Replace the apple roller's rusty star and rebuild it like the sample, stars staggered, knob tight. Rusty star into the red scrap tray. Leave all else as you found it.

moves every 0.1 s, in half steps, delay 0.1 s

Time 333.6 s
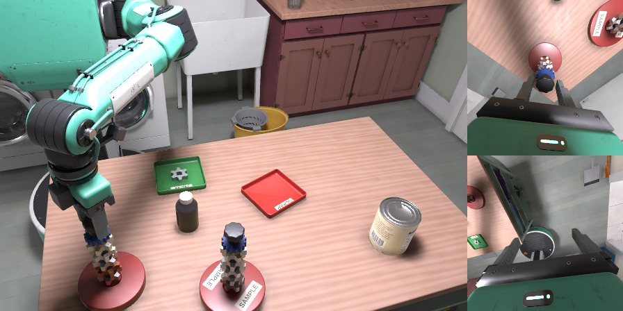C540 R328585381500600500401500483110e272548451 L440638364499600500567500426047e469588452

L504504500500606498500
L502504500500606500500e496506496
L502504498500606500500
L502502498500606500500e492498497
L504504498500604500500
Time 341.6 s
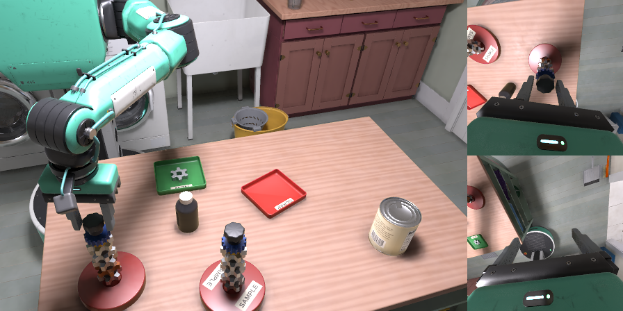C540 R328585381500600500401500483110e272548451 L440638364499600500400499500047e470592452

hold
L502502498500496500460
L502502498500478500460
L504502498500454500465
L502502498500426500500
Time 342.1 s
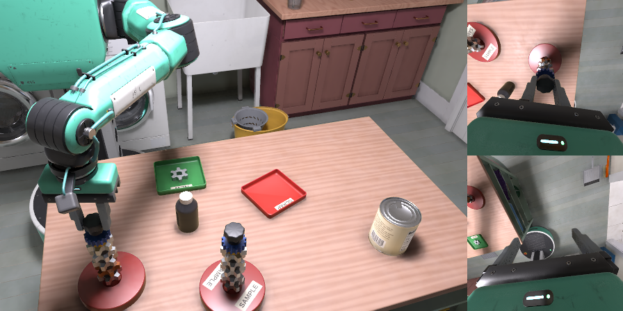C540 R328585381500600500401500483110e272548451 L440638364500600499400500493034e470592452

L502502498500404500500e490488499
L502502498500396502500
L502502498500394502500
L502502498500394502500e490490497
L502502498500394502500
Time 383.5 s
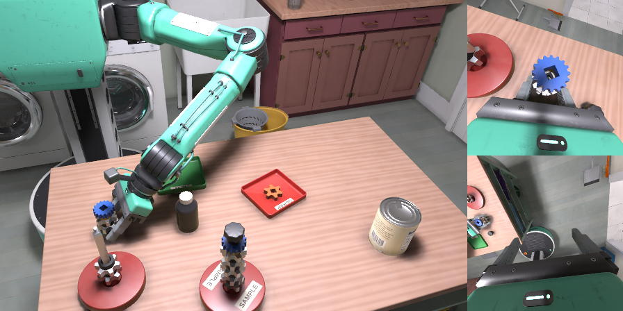C540 R328585381500600500401500483110e272548451 L429681397439574472459500591048e512612485

L502502500500500500490
L502494498500502500490
L502482498
L502458496
L504436494
L507414488500502502500e498458500
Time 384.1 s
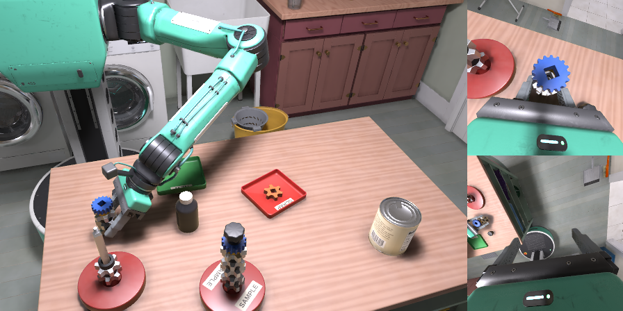C540 R328586381500600500401500483110e272548451 L429676397439574473459500591048e512611486

L509404479500506502500
L512400465500510502500
L513406457500512500500
L515408447498514500500
L516414441498518500500e461472454
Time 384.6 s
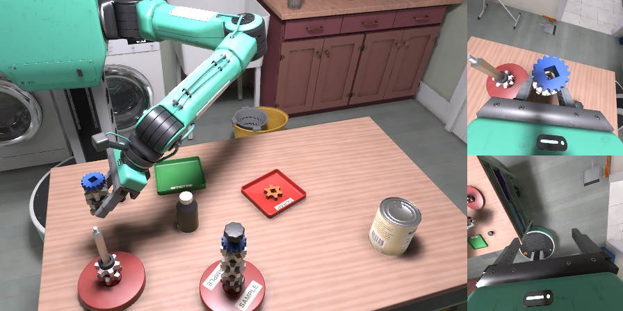C540 R328586381500600500401500483110e272548451 L431650389437574478467500594048e510602484

L520422435500520502500e448474441
L522426430500520502500e440478440
L520434435500518500500e434482436
L516446443498516500500e434486442
L515466453498514500500e437488448
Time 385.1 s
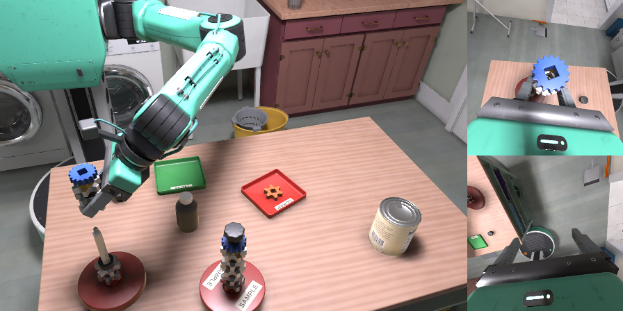C540 R328586380500600500401500483110e272548451 L436630372433574490485500599048e496597469

L514488461500510500500
L510514473500506500500
L507534482500504500500
L505534490
L504524496
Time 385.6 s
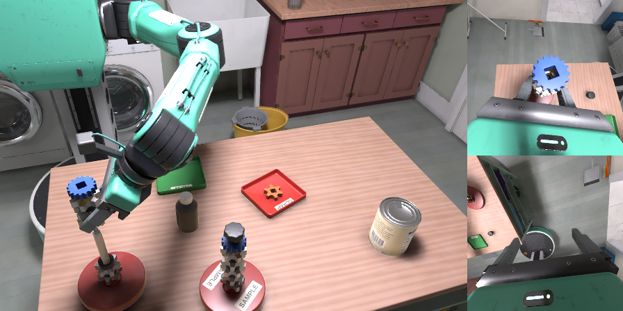C540 R328586381500600500401500483110e272548451 L438632364433574495493500600048e484599459

L504512500
hold
hold
L502500498500502502500
hold
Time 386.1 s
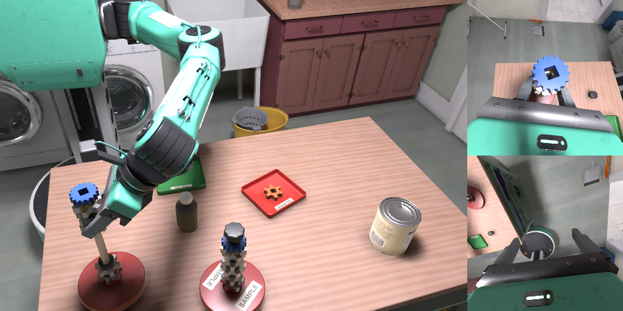C540 R328585381500600500401500483110e272548451 L439634364433574495493500600048e484600459

hold
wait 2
L504502500
L502508500
L502510500
L502510500
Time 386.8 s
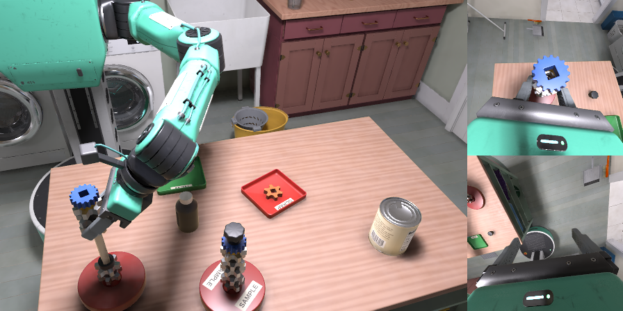C540 R328586381500600500401500483110e272548451 L438636364433574496494500600048e484601459

L504510500
L504510500
L504510498
L502510498
L502510500
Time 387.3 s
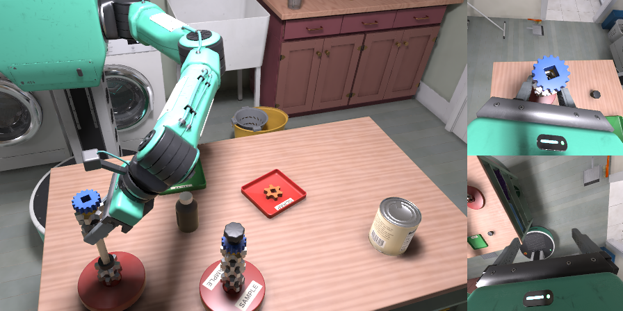C540 R328586381500600500401500483110e272548451 L439639364433574496493500600048e485603459

L502510500
L504510500
L502508500
hold
L504500498
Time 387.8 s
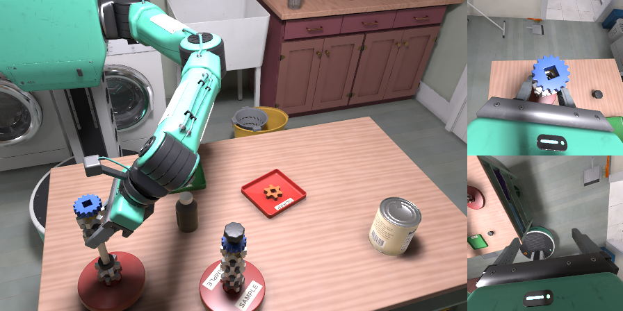C540 R328586381500600500401500483110e272548451 L438641364433574496493500600048e485604459

hold
hold
L502516500e500500502
L502536500e500506500
L504548500
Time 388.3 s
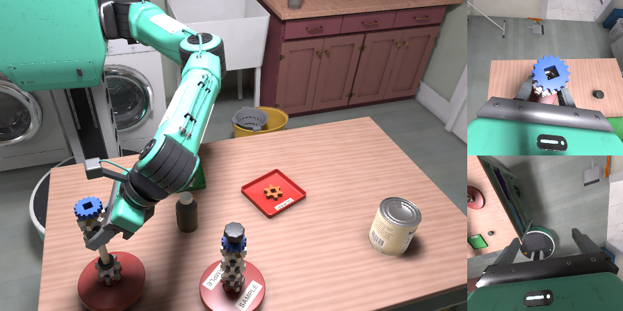C540 R328585381500600500401500483110e272548451 L438644364433574495493500600048e485605459

L504550498
L502552500
L504552500
L504548500
L502538498
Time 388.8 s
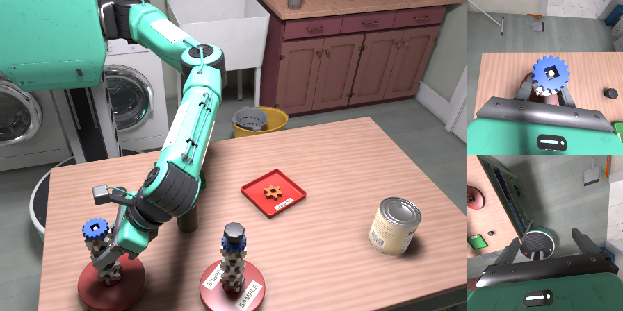C540 R328586381500600500401500483110e272548451 L438658364433574495493500600048e485612459

L502520500
hold
hold
L502510498502500498514
L502504498
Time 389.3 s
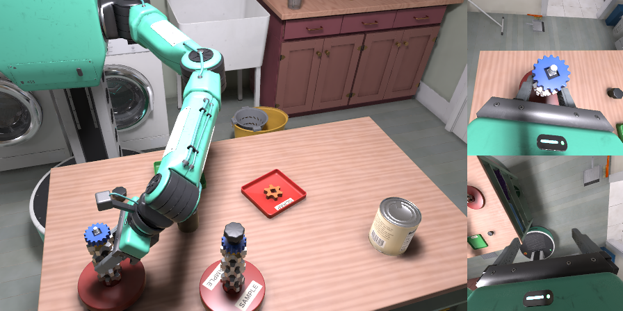C540 R327585381500600500401500483110e272548451 L438661364432573495493500600048e485614458

L502502500
hold
L502494500
Re490502505 L502482498e498480498
L502456498e498464500
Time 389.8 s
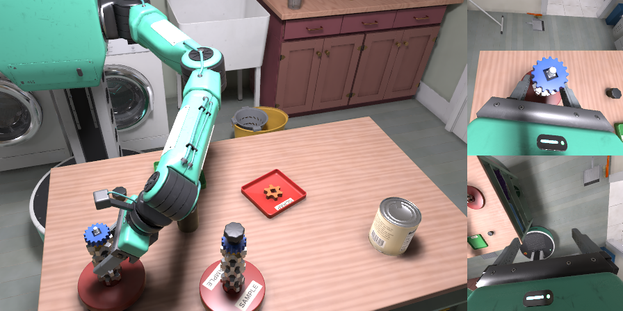C540 R328585381500600500401500483110e272548451 L438659364433574495493500600062e485613458

L502432498
L504418498
L502416498
L502420502
L501428508500500498500e501454508
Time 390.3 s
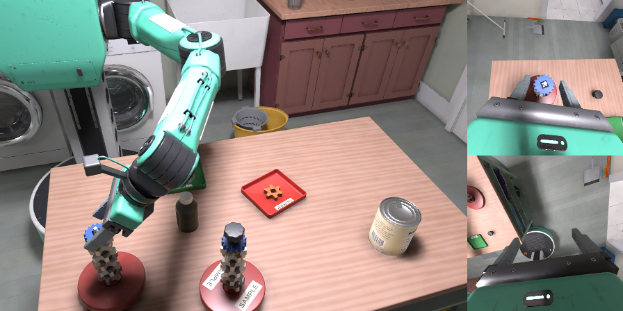C540 R328585381500600500401500483110e272548451 L438639365433574495493500600062e485604459

L498456524501498492500
L497488542501498484500
L496524562503498478500
L493548579502496474500e549470547
L491558585502496472500
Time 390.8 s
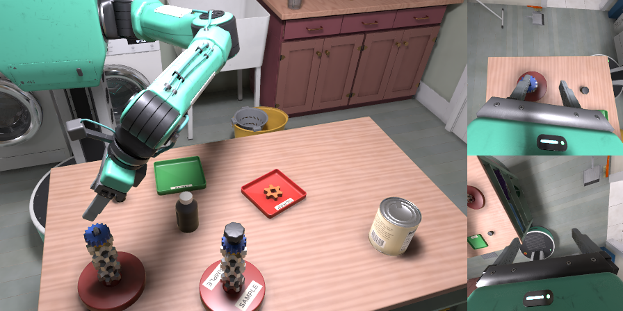C540 R328585381500600500401500483110e272548451 L437634376444583495491500600062e492595466

L490558589504496470500
L490560591506498468500
L490560589506498470500e512466525
L490558589504496470500
L492556591504496470500
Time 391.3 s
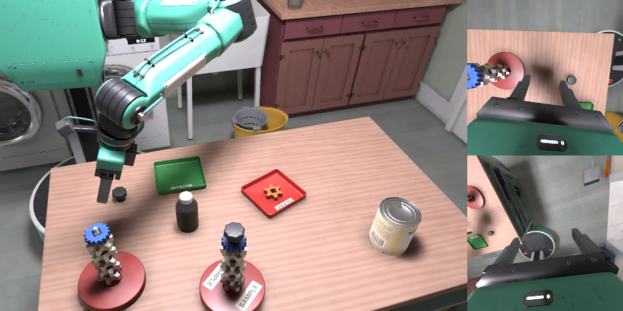C540 R328585381500600500401500483110e272548451 L433650401471596496487500599062e502587477

L492556589506496470500
L491562585506496470500
L494568567504498476500e479484483
L497574548505500484500e479496477
L498564526503500492500
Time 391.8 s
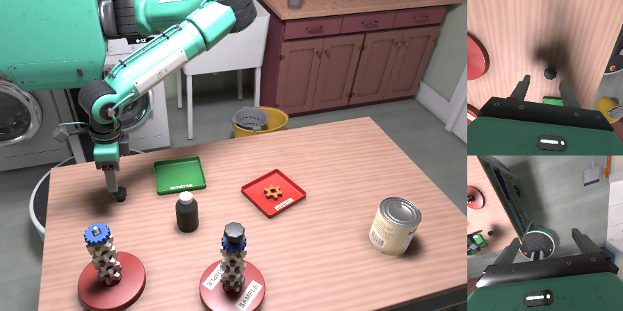C540 R327585381500600500401500483110e272548451 L431666422497600499484501599062e501582479

L501544510
L502522500
hold
hold
hold
L502510498500498500500
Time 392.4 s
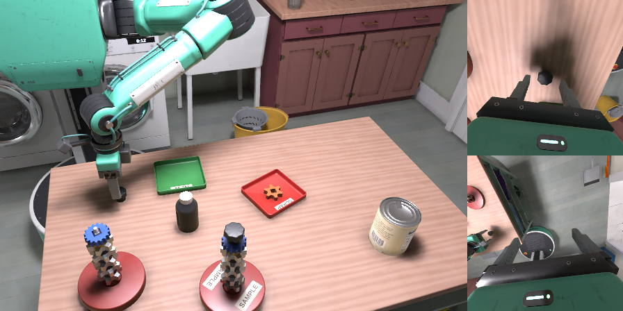C540 R328585381500600500401500483110e272548451 L430674425499600500484500599062e500584476

L502520500
L502530500500498500500
L504534500500498500500
L502528498500498500500
L502520498
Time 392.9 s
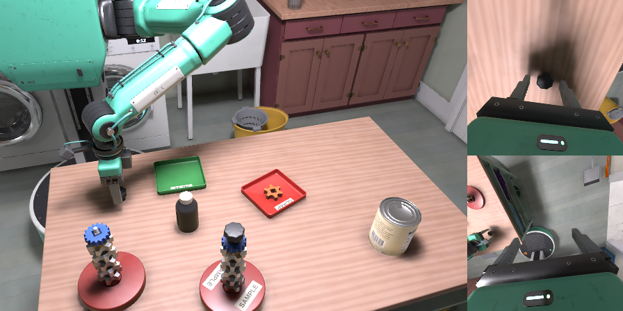C540 R328585381500600500401500483110e272548451 L430679425499600500482500598062e500587475

L502512500
L502506500
hold
hold
L502502498500500500460
L502502498500500500460
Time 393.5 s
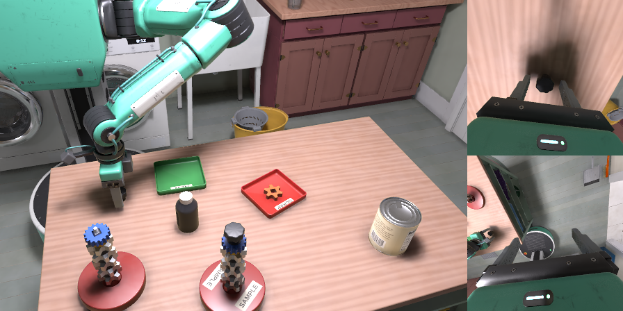C540 R328585381500600500401500483110e272548451 L430682425499600500482500598062e499588474

L502502498500500500460
L502502500500500500465
hold
hold
L502496498
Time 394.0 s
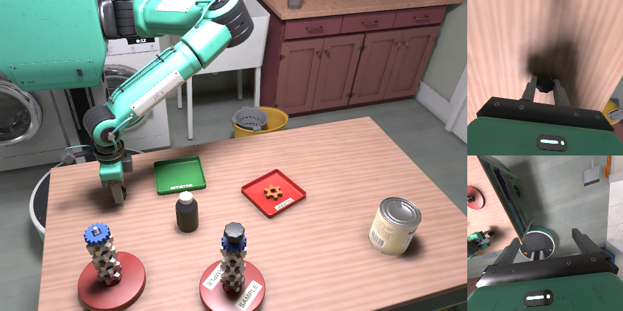C540 R328585381500600500401500483110e272548451 L430682425500600499482501598034e499588474

L502484498
L502460494e494474504
L503434490500496502500e495462510
L505418480500492502500e493458510
L508414467502490500500
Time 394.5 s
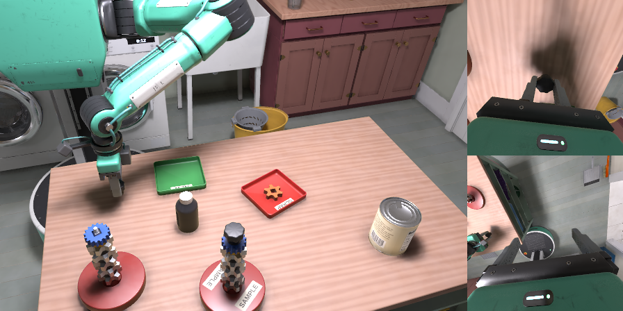C540 R328585381500600500401500483110e272548451 L430673424499600499481501598034e500584477

L509420451502486500500
L510424433500480500500
L513438423500476500500
L515450415500474500500e456478469
L516460409500472500500e450482463
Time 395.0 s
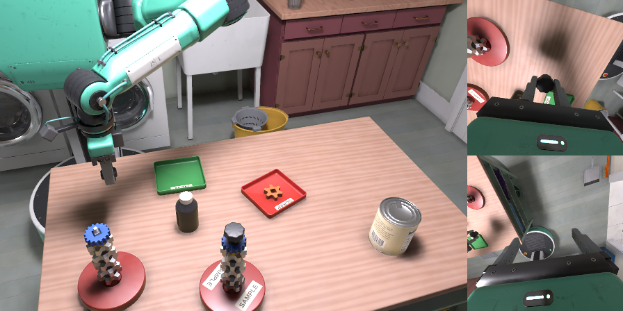C540 R327586381500600500401500483110e272547451 L433651410499600500465500594034e496577476

L516460407498470498500
L514464409498472498500
L516464409498472500500
L516464407500470500500e433500456
L516464407500470500500e421502451
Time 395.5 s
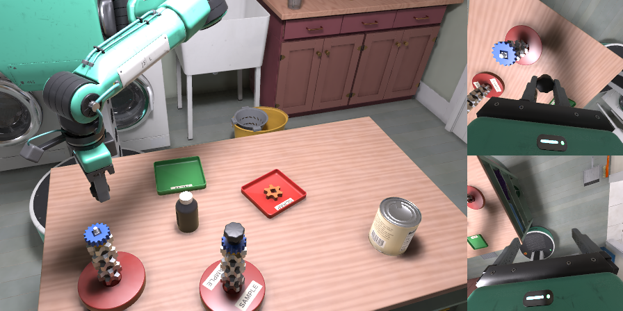C540 R328585381500600500401500483110e272548451 L436639385499600500442499581034e483575465

L513470417498474498500
L512480433498480498500
L509496453498486498500
L506514476
L505518490500498500500
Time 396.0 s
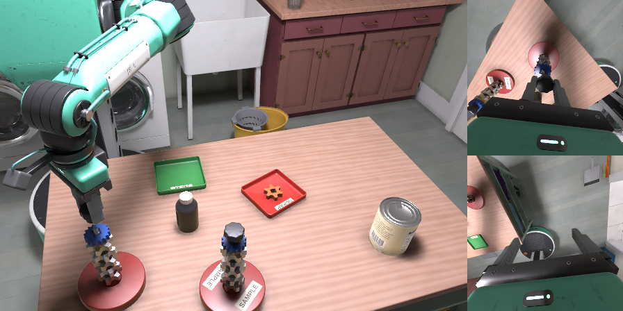C540 R327586381500600500401500483110e272548451 L439632366499600500425500566034e466579455

L506510496
hold
hold
L502508498500490500500
L502512498500482500500
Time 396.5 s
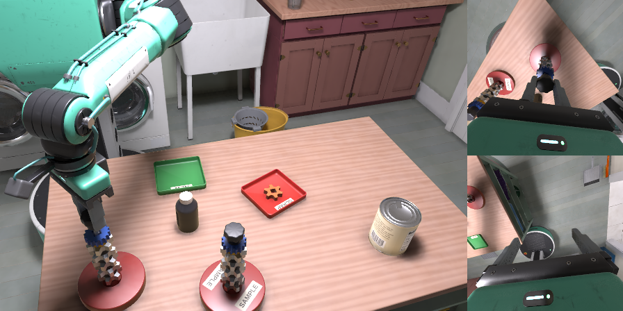C540 R328585381500600500401500483110e272548451 L440634364499600500425500566034e465580454

L502516500500484500500
L502518500500488500500
L502518500500492502500
L502516498
L502512498
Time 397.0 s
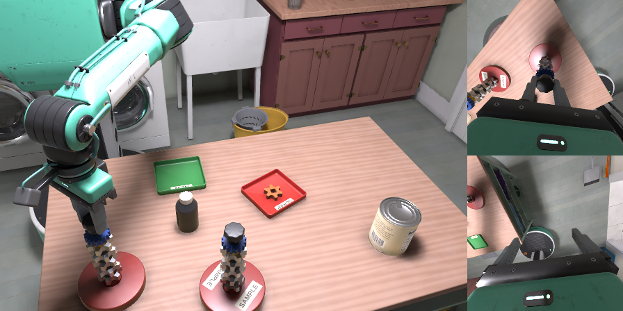C540 R328585381500600500401500483110e272548451 L440637364499600499417500556034e466581454

hold
hold
L502510498500522500500e492496497
L502510498500548500500e494498496
L502510498500576500500e498506496
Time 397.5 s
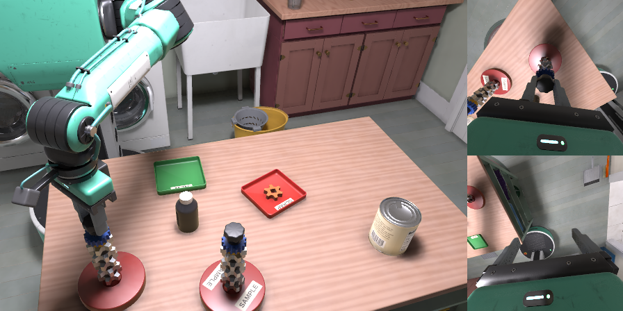C540 R328585381500600500401500483110e272548451 L440637364499600499424500564034e466581454

L502510498500598500500e498508496
L502510498500608498500
L504510498500612498500
L504510498500610500500
L504510498500610500500e496506496
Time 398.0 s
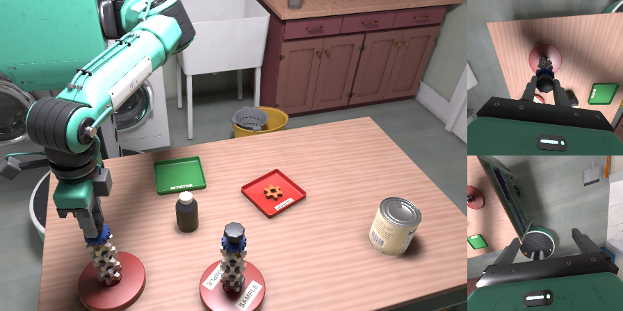C540 R327586381500600500401500483110e272548451 L440637364499600500506500600034e467584453

L504510498500610498500e496504498
L504510498500612498500e498508498
L504510498500610500500e500508500
L504510498500610500500e498508496
L504510498500608500500e498508498
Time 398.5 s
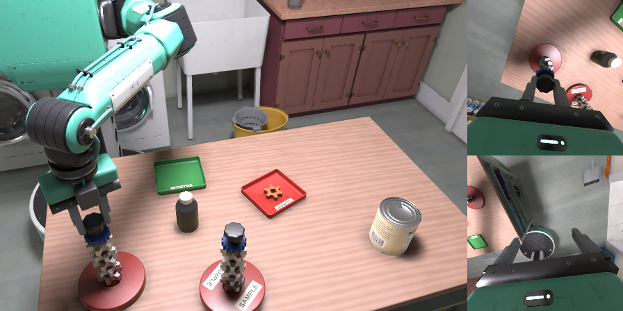C540 R327585381500600500401500483110e272548451 L440637364499600500589501546034e468586453

L504510498500608500500e496506496
L504510498500610500500e496506496
L504510498500610500500
L504510498500610500500
L504510498498610500500e500506496
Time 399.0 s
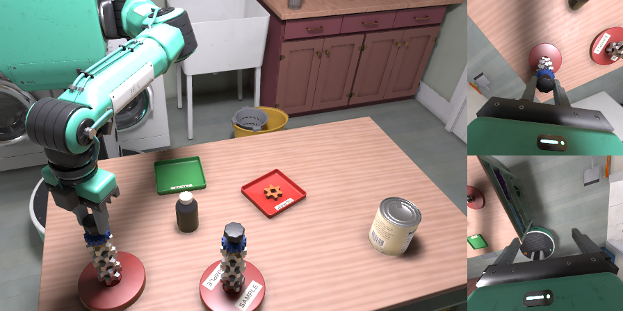C540 R327585381500600500401500483110e272548451 L440637364499600500586501449034e468588452

L502510498498608500500e498504496
L502510498500608500500e496506498
L502510498500612498500e496506498
L502510498498610498500e498506496
L502510498498608500500e500506498
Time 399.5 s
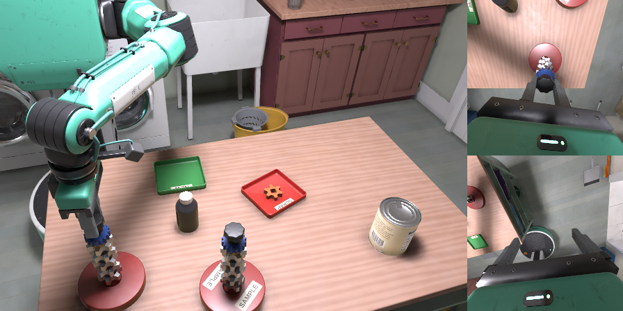C540 R328585381500600500401500483110e272548451 L440638364499600500501500400034e469590452

L502510498498610500500e500506498
L502508498498612500500e498504496
L502506498498612500500e498504496
L502504498498610500500
L502502498498606500500
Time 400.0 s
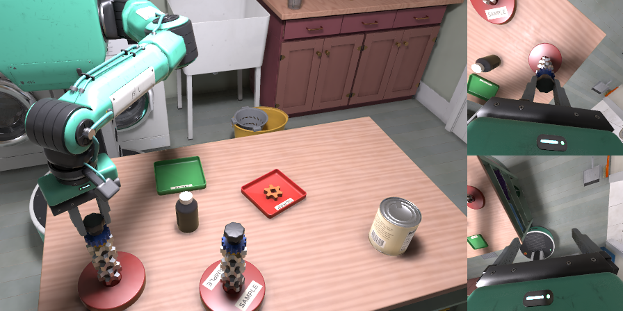C540 R328585381500600500401500483110e272548451 L440638364500600500415500447034e469592452

L502500498498586500500e496498496
L502500498500560502500
L502498498500532500500
hold
L502498498498502502500
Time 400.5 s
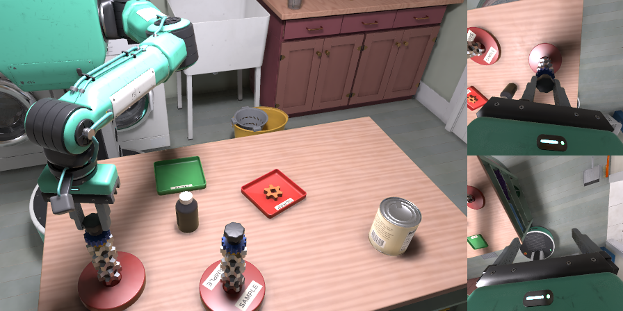C540 R328585381500600500401500483110e272547451 L440638364500600500400500503034e469593452

hold
hold
L502502498500478500514
L502504500500452502500
L502506500500426502500e496494500
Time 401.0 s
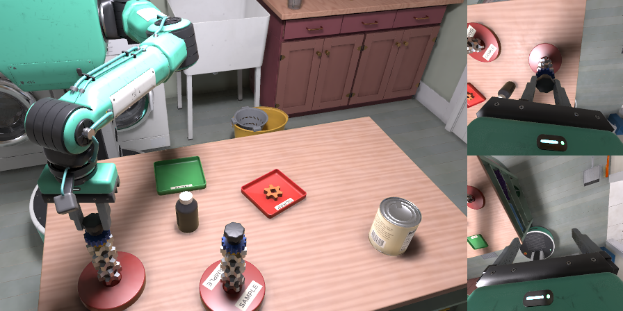C540 R328585381500600500401500483110e272547451 L440637364500600500400500492046e470593452

L504508498500406500500
L502506498500396500500e490488497
L500504498500396500500
L502502500500396502500
L502504500500396502500e494494498
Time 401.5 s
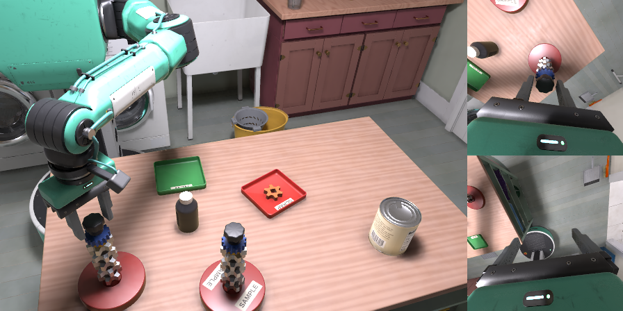C540 R328585381500600500401500483110e272548451 L440638364500600500444499417048e470591452

L504506498500396500500
L502504498502396500500
L502504500502396502500e490490497
L502504500500396500500
L502502498500396500500
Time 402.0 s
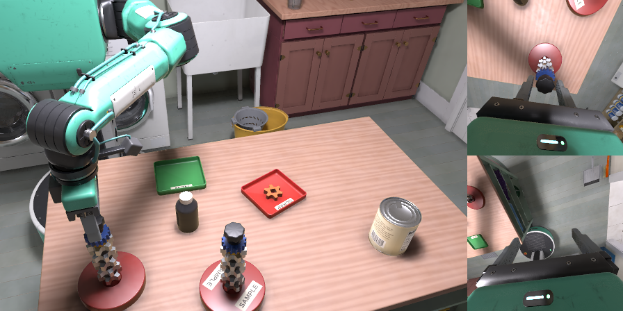C540 R328585381500600500401500483110e272548451 L440638364499600500539500408048e469590452

L502502498500396502500e490490497
L502504498500394502500
L502502500500396500500
L504504500502396500500e488488499
L504504498500396502500
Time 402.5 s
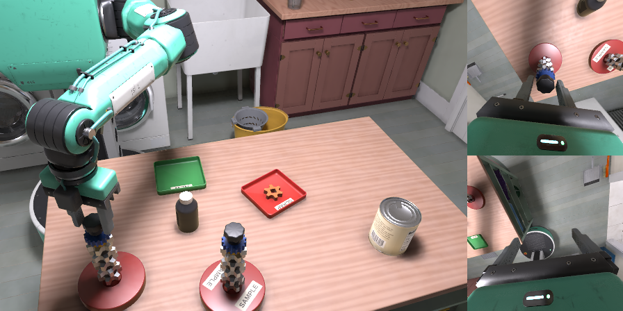C540 R328585381500600500401500483110e272548451 L440638365500600500598500482048e469589453

L502502498500396502500
L502502498500396500500e490488501
L502502498500394500500
L500502500500398502500e490486499
L502504500500396502500
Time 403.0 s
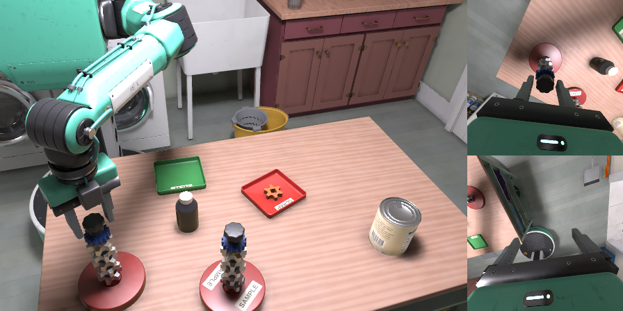C540 R327585381500600500401500483110e272547451 L440638364500600500569501573048e468586453

L502504498500396500500
L502504498500396500500e488488499
L502502498500396502500
L502502498500396502500e488486499
L502504500500400502500
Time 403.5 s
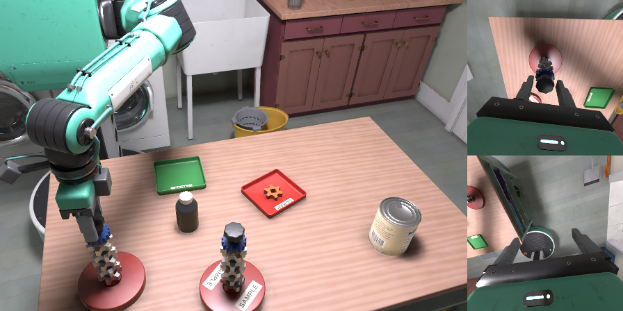C540 R328585381500600500401500483110e272548451 L440638364499600500477500597048e467584453

L502504498500416500500
L504504498500438500500
L502502498500468500500
hold
hold
